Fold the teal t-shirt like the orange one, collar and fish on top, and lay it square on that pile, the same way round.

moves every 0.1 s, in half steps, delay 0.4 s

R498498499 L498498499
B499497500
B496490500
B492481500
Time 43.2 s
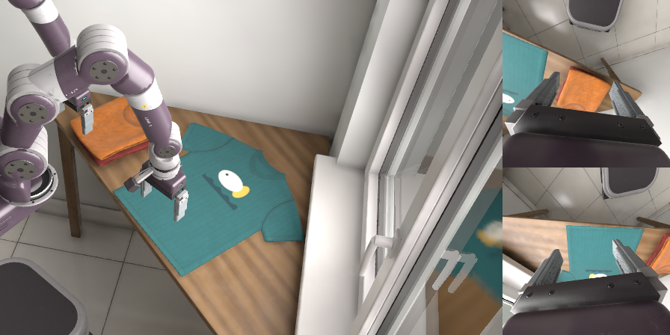C550 R489844505500600500422500563094e458725499 L424856576499600500421499562094e395735567

B488472500
B485463501
B482455501
B479448500
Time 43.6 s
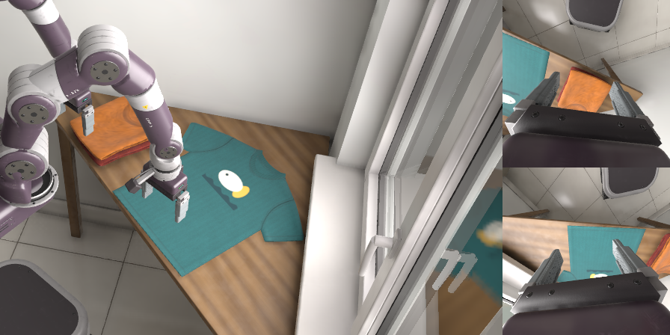C550 R490844503500600500422500563094e459725498 L425856574499600499421500562094e396735565

B476443500
B475440501
B474437501
B474436501
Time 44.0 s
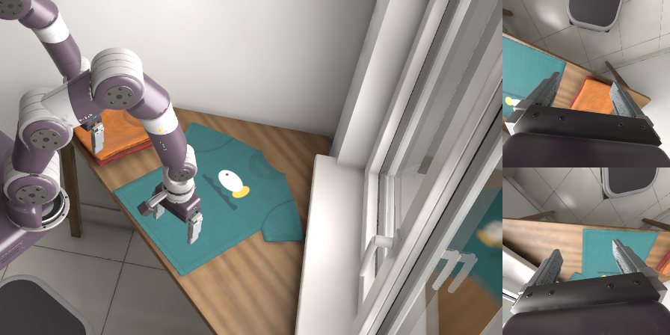C550 R500844484500600500422500563094e470725478 L436856555499600500421500562094e407735545

B475438501
B476441500
B477444500
B480450501
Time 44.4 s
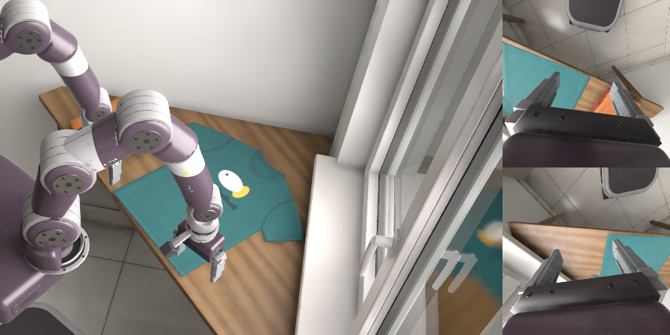C550 R515844458500600500422500562094e484725453 L450855530499600500421499561094e421735520

B482456501
B485465500
B489474500
B493483500
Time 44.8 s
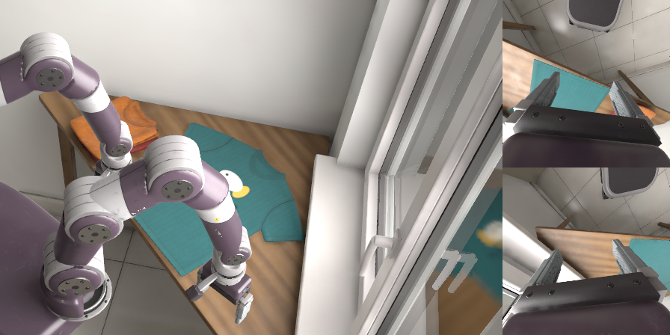C550 R528844436500600500422500562094e497725431 L463855507499600500421499561094e433735498

B497492500
L497500503
hold
hold
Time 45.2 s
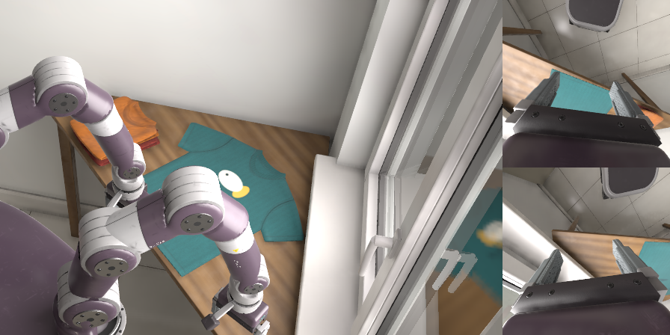C550 R534844425500600500422500562094e502724421 L469855496499600500421499561094e439735488

hold
hold
hold
hold
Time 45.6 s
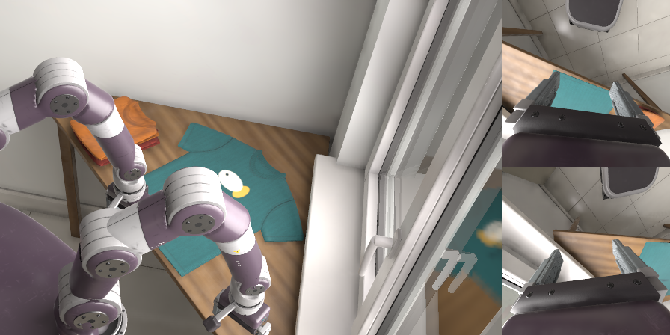C550 R534844425500600500422500562094e504725419 L469856496499600500421500561094e440735486

R494500506500504500500 L496500505500496500500
R492504512500510500497 L496504511500492500497
R490508518500514500500 L495506515500490500500
R489510522500516500497 L494506517500490500500
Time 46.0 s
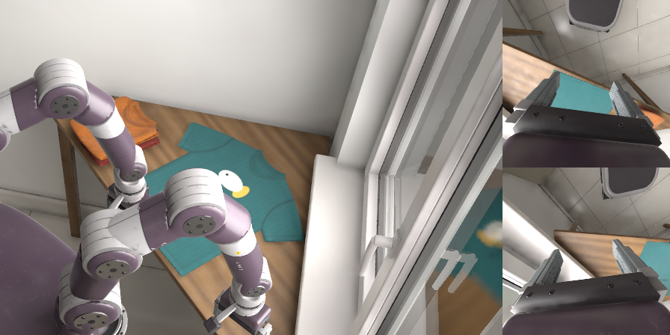C550 R535844425500600500422500562094e504725419 L469856496499600500421499561094e440735486

R488512525500518500500 L493508521500486500500
R487512527501520498500 L492510525501484498495
R486514529501522498500 L491510527501484498500
R485514533500524500494 L493510529500482500497
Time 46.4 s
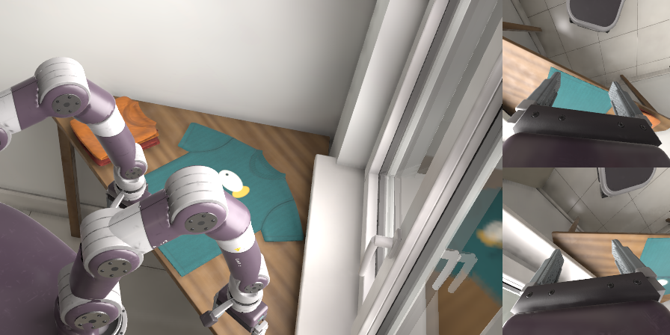C550 R533846428500600500428500569088e504726421 L469857499499600500417499556091e441737488

R482516536502526501500 L492512531500480500500
R481518538502528501497 L492514531500480500496
R481520540500530500500 L491514533502478501500
R482520543500530500496 L491514535503476499497
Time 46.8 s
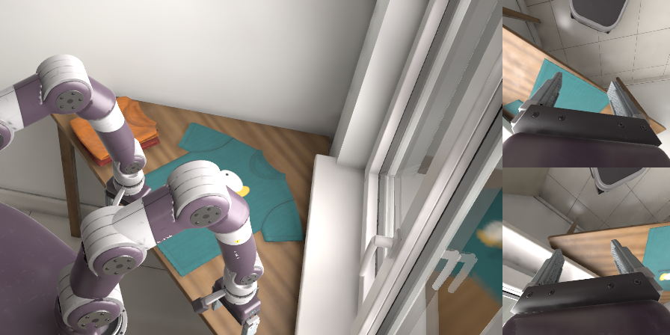C550 R531850435500600499440501580082e505728426 L468859504499600499411500545083e441739493

R481520544503532499500 L490514537501476498500
R479522546503532499497 L490514539500476500496
R477522545500534500500 L491516541500474500500
R478522548500534500496 L491516541503474499496
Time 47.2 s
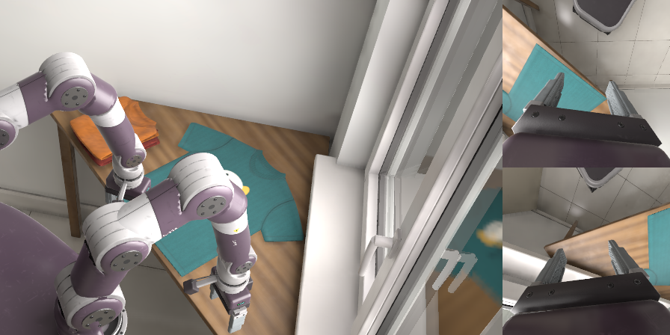C550 R527855443500600499459501591075e506731433 L466863512499600500404499529076e441742498

R480522548503534499500 L491516541503474499500
R478524548503536499496 L491516539500474500496
R480524548502536501500 L491516539500474500500
R480524548502534501496 L491516541503474499496
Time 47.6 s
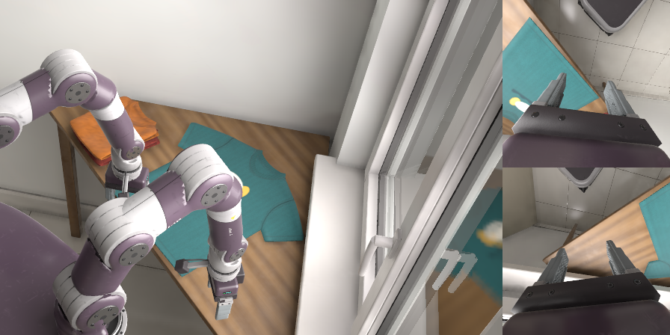C550 R523860454500600499484501599068e505736442 L465866520499600499401500511068e440746504

R478524548500534500500 L489516541503474499500
R478522548500536500496 L490516539500474500497
R480522548503536499500 L491516539500474500500
R481522546503534499497 L491516539502476501496
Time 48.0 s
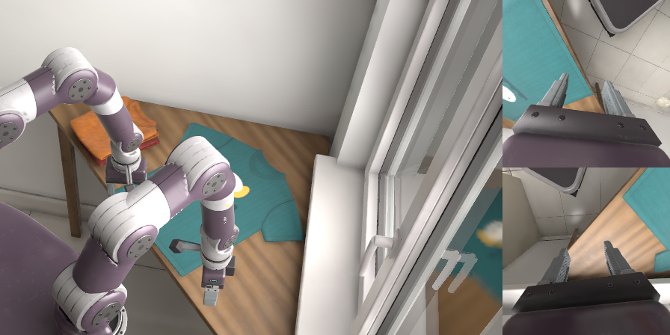C550 R519865464500600500510500599060e504741451 L463870529500600499400500491060e439750510

R479522544502532501500 L492514537503476499500
R482520543502530501497 L493512535501476498497
R483518541500530500500 L491512533500478500500
R483518539500528500497 L491512533502478501497
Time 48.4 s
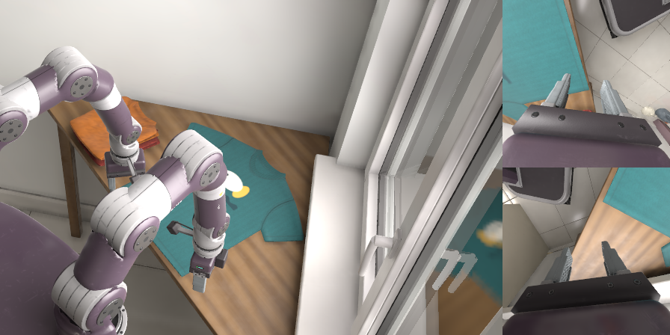C550 R515871474500600499536501593053e501747459 L461874538499600499404499472053e438755516

R484518535503526499500 L492512531502480501500
R485516533503526499500 L493512527500482500500
R488514532502524501500 L494510525501482498500
R487514527500520500496 L494510523503484499496
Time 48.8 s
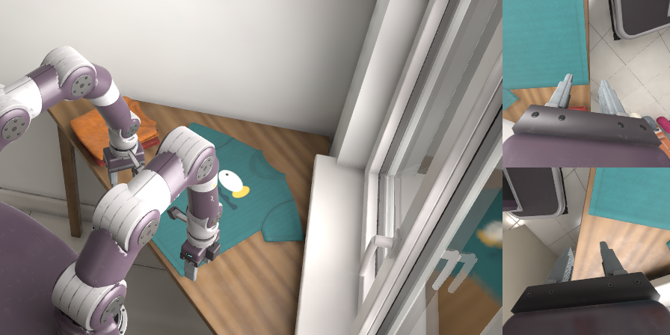C550 R511875483500600499556501583047e498752465 L460877546500600500410499456047e436759520

R488512523500518500500 L495508522502486501500
R491510522502516501500 L496506518500488500500
R492508518502514501500 L496504513501490498500
R493506515501512498500 L496504511501492498500
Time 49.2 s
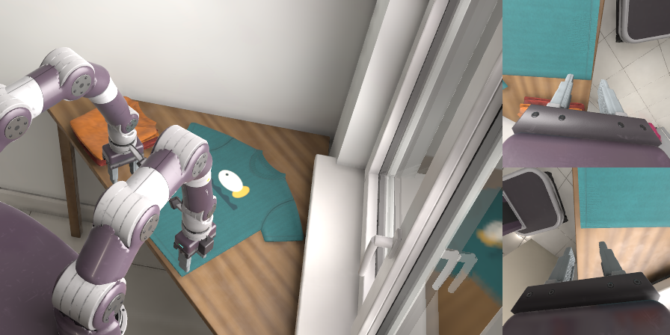C550 R508879490500600499570501572043e496756470 L459880552500600500417500444043e435763524

R496502507
L499498502
R499498497502500501500 L500498500502500501500
hold
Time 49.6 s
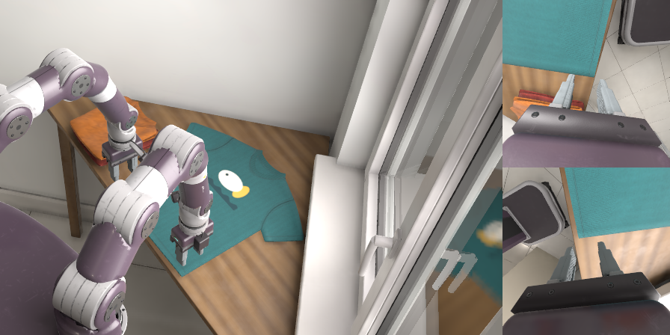C550 R507881495500600499577500563043e494759472 L458882555500600499422500438043e434765526

hold
hold
hold
L499496497
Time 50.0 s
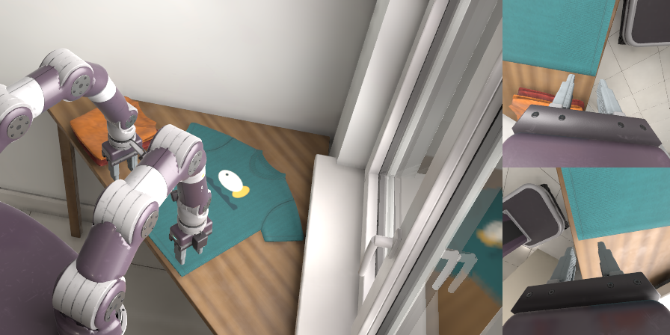C550 R507882495500600500578500563043e494759472 L458882556500600500422500437043e434766526

hold
R499498497 L499496497
hold
L499498497
hold
R500502500 L499502497
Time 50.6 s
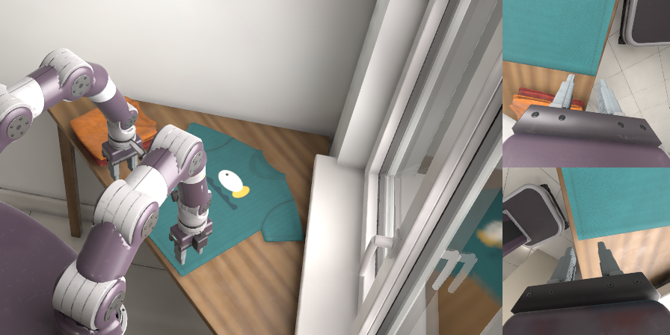C550 R507882495500600500578500563043e494759472 L458882555500600500422500437043e434765526

R499510502 L498510499
R499520504 L499520502
R501526504 L499526504
R500528506 L499528504
R500530506 L497530501
R501530504 L499530502
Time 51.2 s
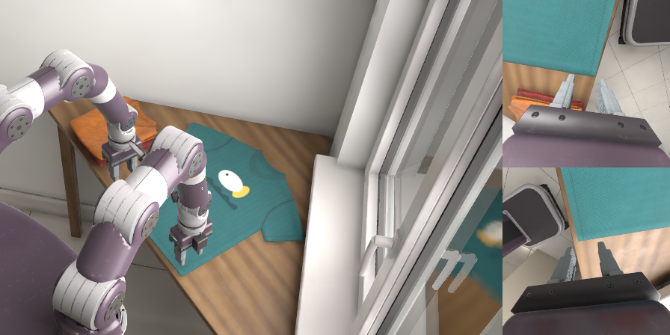C550 R507884496500600500578500563043e494761473 L458884555500600500422500437043e434768526

R499530502 L499530502
R499526502 L498526499
R500522500 L498522499
R499518497 L499518497
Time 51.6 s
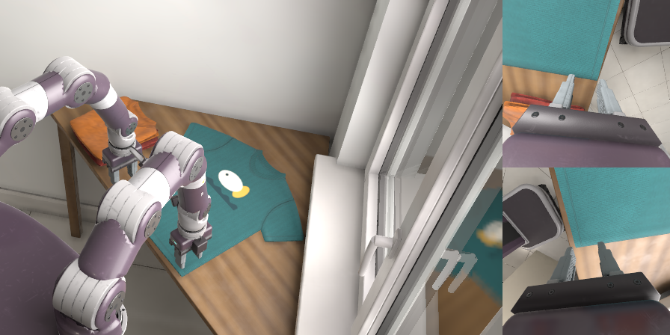C550 R507891497500600500578500563043e495768475 L458891556500600500422500437043e435774528

R499514497 L501514498
R498510499 L501510498
R500508500 L498508499
hold
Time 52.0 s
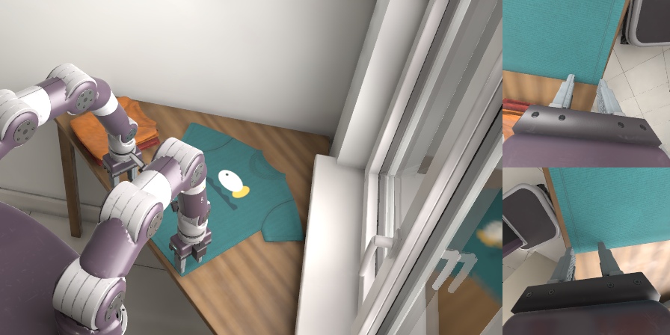C550 R507896497500600500578500563043e495773476 L458896557500600500422500437043e435779528

R499500497 L499500497
L501498498
hold
hold
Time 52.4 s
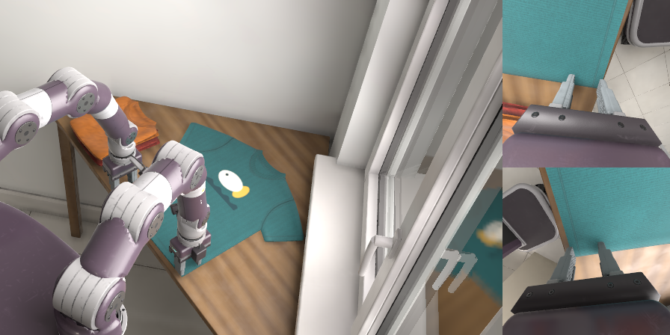C550 R507898497500600500578500563043e496775477 L458899557500600500422500437043e435781529

R502502501 L503500499
R505504504 L507504498
hold
R502498501500500500497
R499498497500500500509
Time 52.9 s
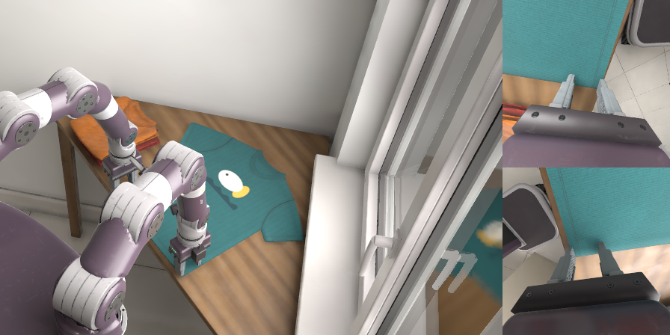C550 R507899497500600500578500563043e496775477 L458899557500600500422500437043e435781529

hold
hold
hold
hold
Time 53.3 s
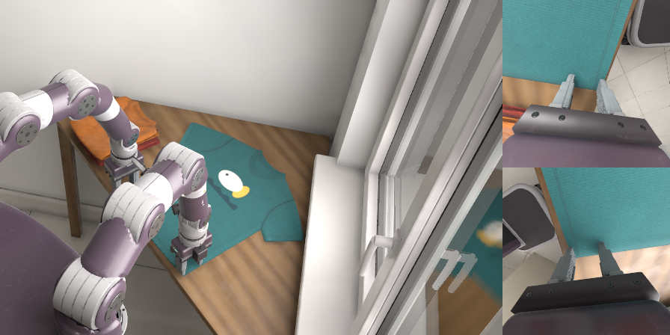C550 R508899498500600500578500563040e496776477 L459899557500600500422500437043e436782528

R501502498 L499500497
R501504498 L499504497
hold
R498500499
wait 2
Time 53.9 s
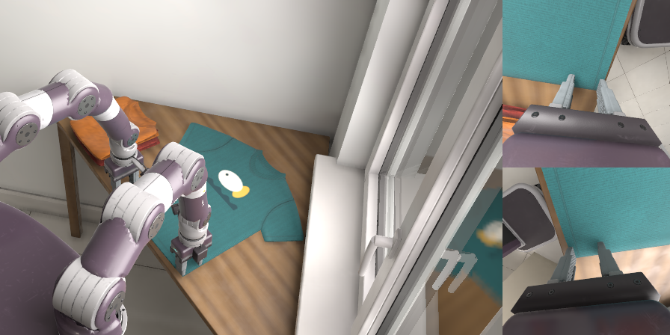C550 R508900498500600500578500563042e496777477 L459900557500600500422500437043e436783528

hold
hold
L501502498
L501504498
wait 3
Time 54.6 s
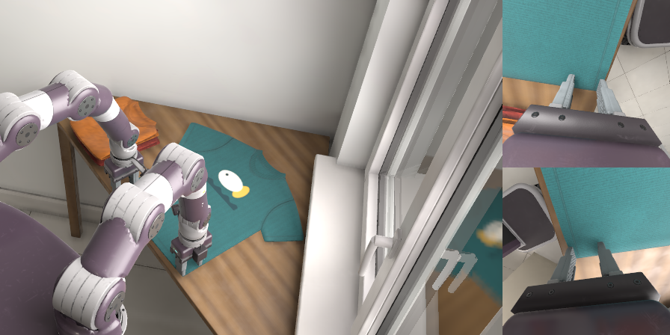C550 R508900498500600500578500563042e496777477 L459900557500600500422500437043e436783528

R501502498500500500496 L498502499500500500496
hold
hold
hold
R498502499500500500496 L500502500501500498496
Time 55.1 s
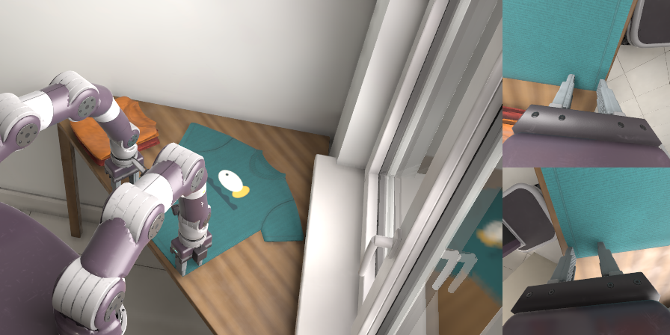C550 R508900498500600500578500563038e496777477 L459900556500600500422500437040e436783528

hold
hold
hold
R501502498500500500496 L501502498500500500495
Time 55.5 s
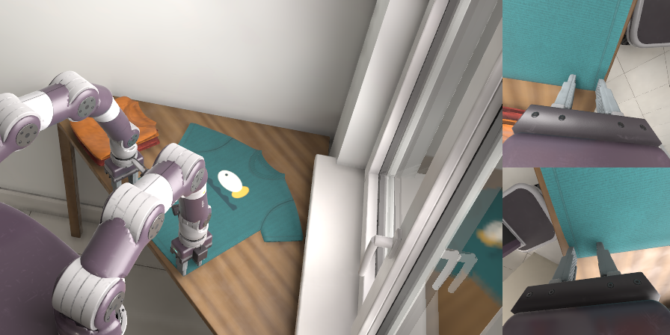C550 R508900498500600500578500563035e496777477 L459900556500600500422500437036e436783529

hold
hold
hold
R499502497500500500496 L500502500502500501496
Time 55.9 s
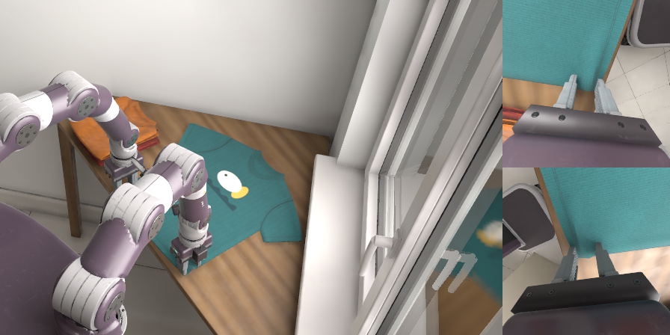C550 R508900498500600500578500563031e496777477 L459900556500600499422500437031e436783529

hold
hold
hold
R501502498501500498496 L500502500501500498496
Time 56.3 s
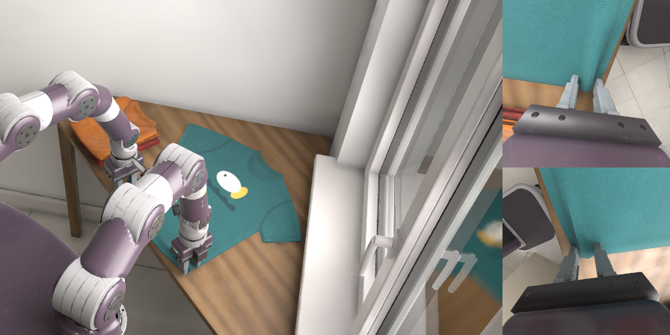C550 R508900498500600500578500563027e496777477 L459900556500600499422499437027e436783528

hold
hold
hold
R498502499500500500496 L498502499500500500496
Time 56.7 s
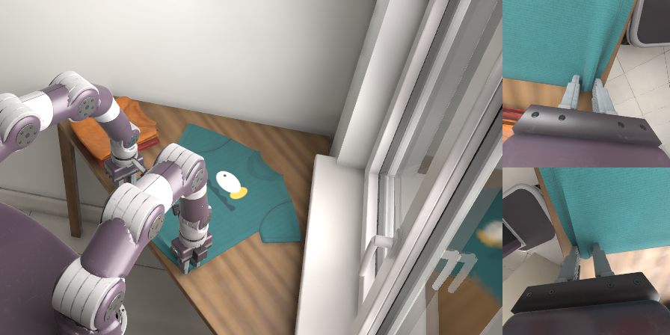C550 R508900498500600500578500563023e496777477 L459900556500600500422500438023e436783528

hold
hold
hold
hold
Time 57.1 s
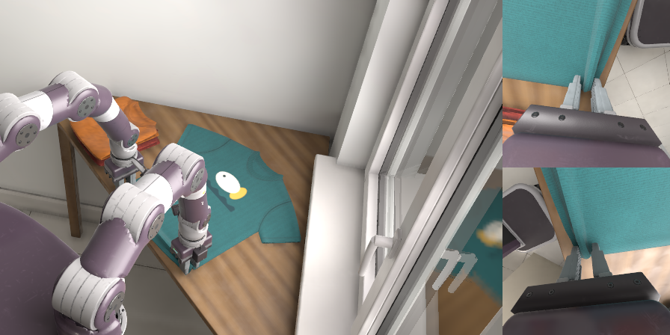C550 R508900498500600500578500563019e496777477 L459900556500600499422500438020e436783529

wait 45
R501502498500500500495 L500502500502500501496
hold
hold
L501502498500500500497
R498502499500500500495 L499502497500500500494
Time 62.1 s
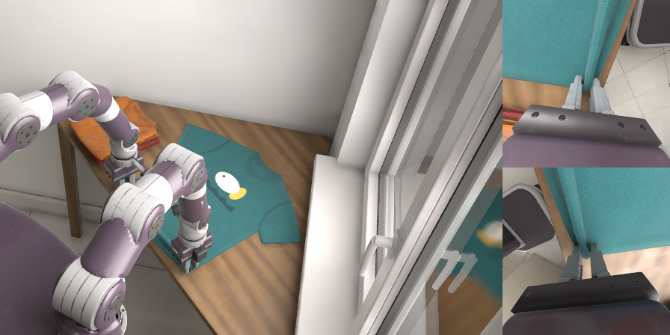C550 R508900498500600500578500563019e496777477 L459900556500600499422500437018e436783528

L498502499
hold
hold
R499502497500500500497 L500502500501500498497
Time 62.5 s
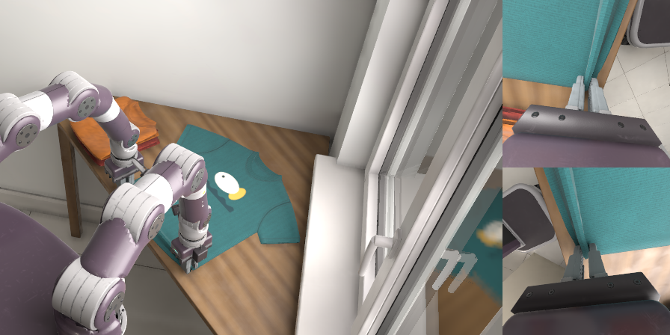C550 R508900498500600500578500563010e496777477 L459900556500600500422499437010e436783528

hold
R501502498
hold
hold
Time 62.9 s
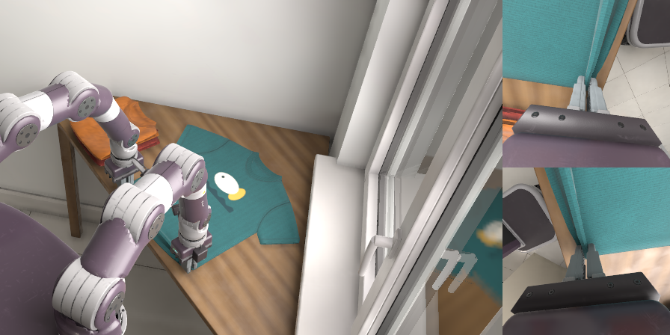C550 R508900498500600500578500563005e496777477 L459900557500600500422500437006e436783528

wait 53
R502496494 L502498494
R506492489501500498500 L507492492
R507486485 L511486487503500499500
R508478482501500498495 L512478483
R509472480501500496500 L513470481503500499500
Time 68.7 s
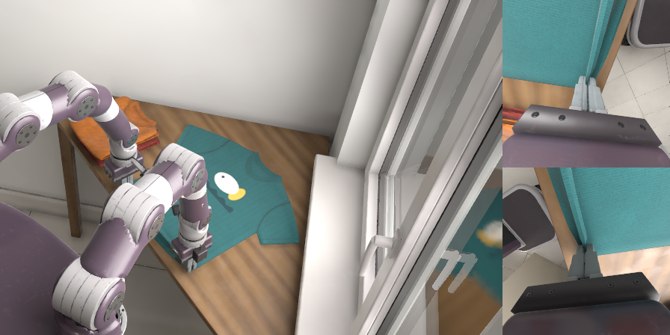C550 R508900498500600500578500563005e496776477 L459900556501600500422500437006e436783528

R509466478501500496500 L511466478503500497500
R511460474503500497500 L512460477
R511454472503500497500 L513454473501498496500
R510446470504500495500 L512446470504500495500
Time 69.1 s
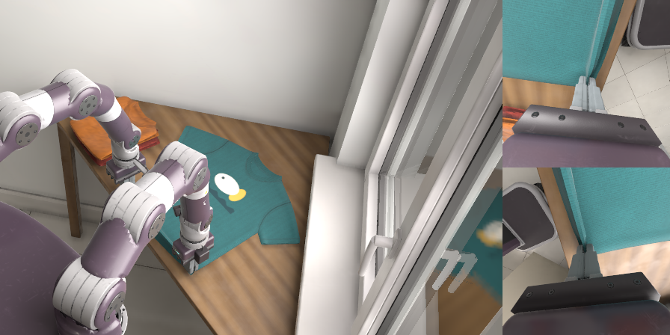C550 R509896495501600501578498563003e497772475 L461897554501600501422501437005e438778526

R509440467504500493500 L508440469504500493500
R504436470504500493500 L504434470504500493500
R502434475502500494500 L499434472504500495500
R500436481502498494500 L495436477504498495500
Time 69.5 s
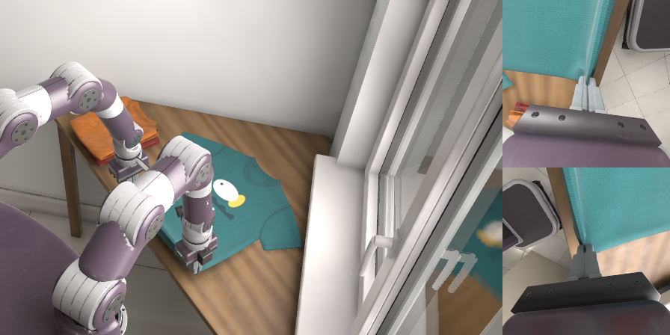C550 R512888490504600504578495563003e498761469 L464888549504600503422505437005e439767522

R497440482504498495500 L494438481504498495500
R496444486503498497500 L492442485503498497500
R495446488501498496500 L490446484501496496500
R497452491501498496500 L492450487
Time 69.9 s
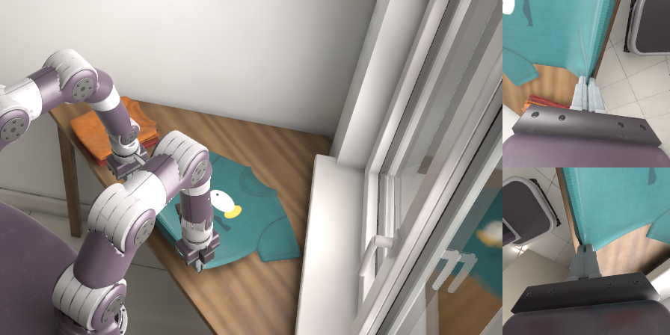C550 R513874484509599507577489563003e495749460 L465874543509599507423511437005e436753516

R496458492503498497500 L493456489503498499500
R497464495 L494464492503498499500
R499472497501498498500 L494474494501498498500
R498486499 L495486496
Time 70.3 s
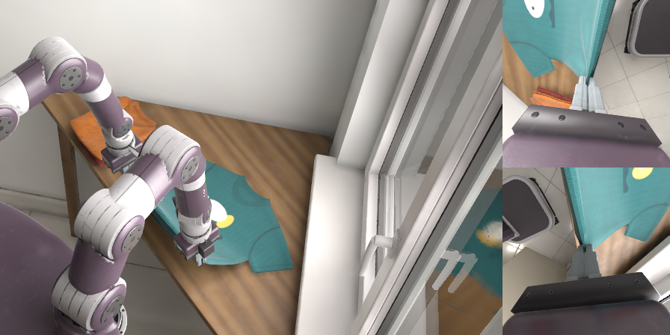C550 R513863481511599510576485564003e491741455 L464864540512599510424515436005e433745512

hold
hold
R499498497
hold
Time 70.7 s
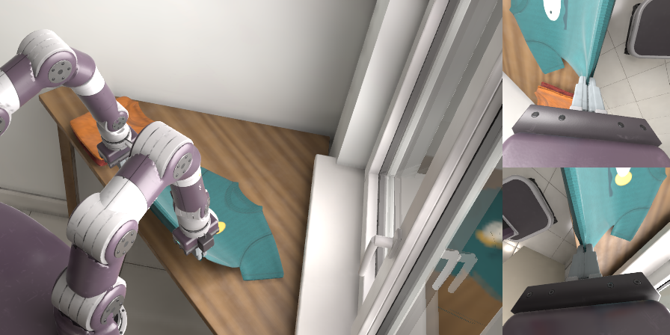C550 R512855480513598511574483565003e488734451 L462856538513598511426517435005e429738508

hold
hold
hold
hold
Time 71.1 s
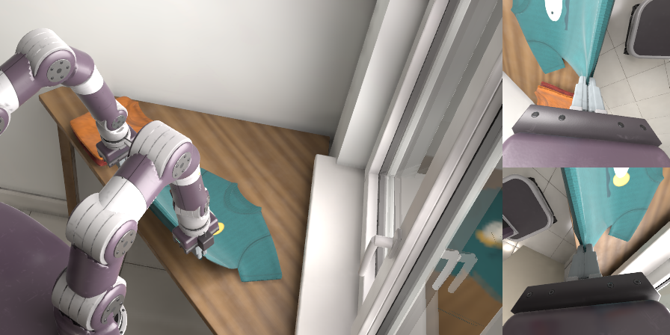C550 R512855480513599511574483565003e488734451 L462855538513599511426517435005e429738508

R496490499 L495488496
R494480498501498498500 L492478493503498499500
R493472496503496499500 L488470492
R493466496503496499500 L485466489501496498500
R493460496503496499500 L483460488501496498500
R490454497503496497500 L482456486503496499500
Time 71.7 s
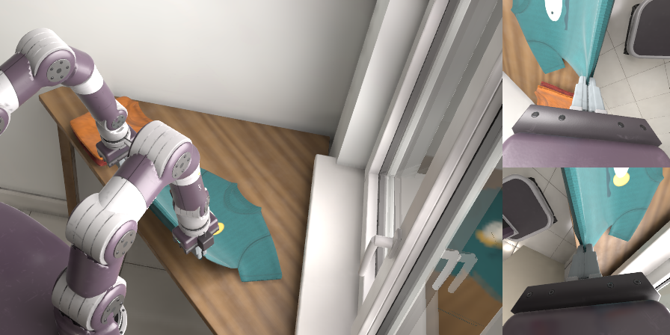C550 R512854480513599511574483565003e488734451 L462855538513599511426517435005e429737508

R487452494501494496500 L480450485503494497500
R487448494501494498500 L478446482503494497500
R487444494503494499500 L476444482503494499500
R488442492503494497500 L475442481503494499500
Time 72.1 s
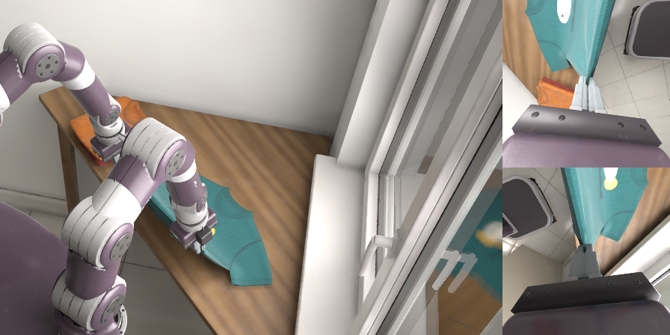C550 R510846480514598514572480567003e484726445 L459846535514598513428519434005e423729502

R488442492503494497500 L475440479501494498500
R486440491501494498500 L476440477501494498500
R486440491501494498500 L476440477501494498500
R487442489500494500500 L476440477500494500500
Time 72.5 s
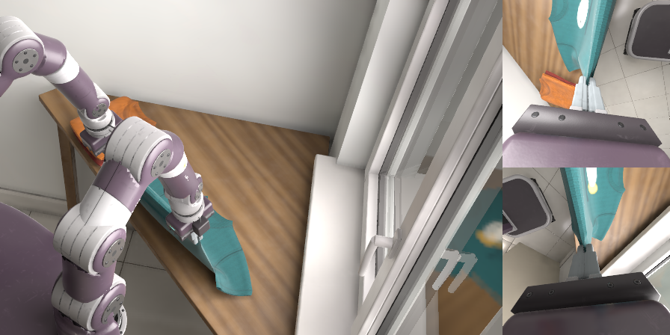C550 R508834479516597516568477569003e478719437 L454835532516597516431523431005e415721494

R487442489500494500500e474476458 L476442477500494500500
R487444489500494500500 L478446478500494500500
R487448489500494500500 L479448481500494500500
R489454490500496500500 L479452481500496500500
